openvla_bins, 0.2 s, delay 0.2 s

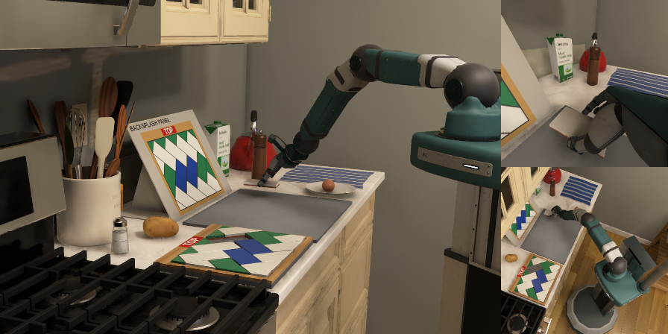R 38 44 2197, -64 73 24, 14 -20 97, 31, tips 15 14 124, 15 77 125, 7 44 63. Base. Camera 540, 3 -98 -20

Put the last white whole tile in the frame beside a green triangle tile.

121 136 85 129 117 127 44 128 128 128 128 128 128 128 128 128 128 128 128
